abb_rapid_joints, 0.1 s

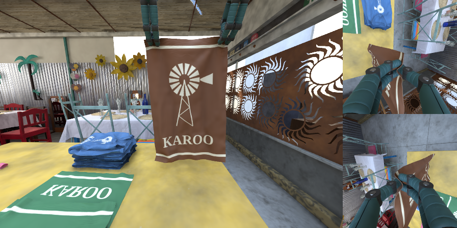R joints 142 57 -114 81 -70 64 46, 604 -169 1271, 59 1 -81, -81 -1 -59, 0, tips 0 -4 146, 12 5 147, -12 4 146. L joints 149 37 -126 71 -55 59 49, 605 56 1267, 59 0 -81, 81 -1 59, 0, tips 0 3 146, 12 -5 147, -12 -5 148. Torso joints 483. Base. Head 0 10. Camera 201 0 1095, 98 0 -17, 0 -100 0
T_ROB_R: MoveAbsJ [142.5,57.2,-113.8,80.8,-70.2,64.0,45.9], vmax, fine, tool0;
T_ROB_R: g_MoveTo 0.0;
T_ROB_R: Set_thumb [0.0,-4.3,145.9];
T_ROB_R: Set_index [11.5,4.8,147.4];
T_ROB_R: Set_middle [-11.5,4.2,146.4];
T_ROB_L: MoveAbsJ [149.4,37.3,-125.5,71.3,-55.3,58.9,48.9], vmax, fine, tool0;
T_ROB_L: g_MoveTo 0.0;
T_ROB_L: Set_thumb [0.0,2.8,145.7];
T_ROB_L: Set_index [11.5,-5.1,146.9];
T_ROB_L: Set_middle [-11.5,-4.9,148.0];
Set_torso [482.6];
Set_base [0.0,0.0,0.0];
Set_head [0.0,9.9];

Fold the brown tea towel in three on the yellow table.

T_ROB_R: MoveAbsJ [142.3,57.1,-114.0,81.3,-70.6,63.4,46.6], vmax, fine, tool0;
T_ROB_R: Set_thumb [0.0,22.4,128.9];
T_ROB_R: Set_index [11.5,-17.4,135.1];
T_ROB_R: Set_middle [-11.5,-14.8,135.6];
T_ROB_L: MoveAbsJ [149.1,37.9,-125.1,71.8,-56.2,58.8,49.2], vmax, fine, tool0;
T_ROB_L: Set_thumb [0.0,-23.6,128.5];
T_ROB_L: Set_index [11.5,15.4,135.6];
T_ROB_L: Set_middle [-11.5,18.6,135.1];
Set_base [0.0,0.1,0.0];
